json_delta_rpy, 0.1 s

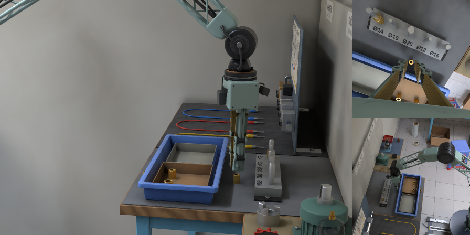R 959 -78 68, 0 0 -100, 23 -97 0, 27. Camera 974 -1686 609, -11 96 -25, 99 12 1

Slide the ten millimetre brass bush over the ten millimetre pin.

{"arm": {"position": {"x": 0.0, "y": 0.1, "z": -6.8}}}
